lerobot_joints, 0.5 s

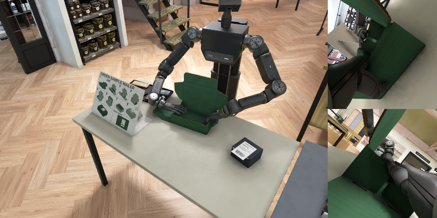R joints 30 33 -40 64 122 -73 -96, 474 -128 15, -6 59 -80, 5 80 59, 23, tips 39 90 62, 22 121 81, 3 129 85, -15 122 82, -34 103 72. L joints 36 42 -55 95 78 -48 -64, 500 109 27, 32 -8 -94, 1 100 -8, 4, tips 9 -35 101, 17 -51 104, 4 -52 105, -10 -52 102, -24 -53 92. Torso joints 753. Base. Camera 1547 428 1023, -67 -41 -62, -50 87 -5
{"right_j1.pos": 29.7, "right_j2.pos": 32.9, "right_j3.pos": -40.0, "right_j4.pos": 63.6, "right_j5.pos": 121.6, "right_j6.pos": -73.4, "right_j7.pos": -96.1, "right_grip.pos": 28, "right_thumb_x.pos": 38.8, "right_thumb_y.pos": 89.5, "right_thumb_z.pos": 61.9, "right_index_x.pos": 22.5, "right_index_y.pos": 120.6, "right_index_z.pos": 80.9, "right_middle_x.pos": 3.4, "right_middle_y.pos": 129.0, "right_middle_z.pos": 85.4, "right_ring_x.pos": -14.8, "right_ring_y.pos": 121.7, "right_ring_z.pos": 81.8, "right_little_x.pos": -33.5, "right_little_y.pos": 102.8, "right_little_z.pos": 71.7, "left_j1.pos": 36.0, "left_j2.pos": 41.5, "left_j3.pos": -55.4, "left_j4.pos": 94.8, "left_j5.pos": 77.7, "left_j6.pos": -48.1, "left_j7.pos": -64.4, "left_grip.pos": 5, "left_thumb_x.pos": 9.4, "left_thumb_y.pos": -35.0, "left_thumb_z.pos": 101.3, "left_index_x.pos": 16.6, "left_index_y.pos": -51.2, "left_index_z.pos": 103.8, "left_middle_x.pos": 3.9, "left_middle_y.pos": -51.8, "left_middle_z.pos": 105.0, "left_ring_x.pos": -10.3, "left_ring_y.pos": -52.4, "left_ring_z.pos": 101.7, "left_little_x.pos": -23.7, "left_little_y.pos": -52.6, "left_little_z.pos": 91.9, "t1.pos": 753.2, "forward.pos": 0.0, "left.pos": 0.0, "turn_left.pos": 0.0}

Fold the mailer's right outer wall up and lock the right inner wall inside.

{"right_j1.pos": 30.0, "right_j2.pos": 31.7, "right_j3.pos": -40.5, "right_j4.pos": 60.7, "right_j5.pos": 121.4, "right_j6.pos": -74.1, "right_j7.pos": -96.7, "right_grip.pos": 33, "right_thumb_x.pos": 42.2, "right_thumb_y.pos": 86.3, "right_thumb_z.pos": 65.8, "right_index_x.pos": 22.0, "right_index_y.pos": 120.4, "right_index_z.pos": 81.2, "right_middle_x.pos": 4.1, "right_middle_y.pos": 128.7, "right_middle_z.pos": 86.0, "right_ring_x.pos": -14.7, "right_ring_y.pos": 121.7, "right_ring_z.pos": 81.8, "right_little_x.pos": -35.3, "right_little_y.pos": 98.7, "right_little_z.pos": 75.8, "left_j1.pos": 33.3, "left_j2.pos": 42.5, "left_j3.pos": -57.4, "left_j4.pos": 101.8, "left_j5.pos": 56.8, "left_j6.pos": -43.4, "left_j7.pos": -56.0, "left_grip.pos": 0, "left_thumb_x.pos": 13.4, "left_thumb_y.pos": -61.4, "left_thumb_z.pos": 85.2, "left_index_x.pos": 16.6, "left_index_y.pos": -36.8, "left_index_z.pos": 97.7, "left_middle_x.pos": 3.7, "left_middle_y.pos": -43.4, "left_middle_z.pos": 101.2, "left_ring_x.pos": -9.9, "left_ring_y.pos": -49.0, "left_ring_z.pos": 101.2, "left_little_x.pos": -22.2, "left_little_y.pos": -48.4, "left_little_z.pos": 91.0, "t1.pos": 752.1, "forward.pos": 0.0, "left.pos": 0.1, "turn_left.pos": 0.0}
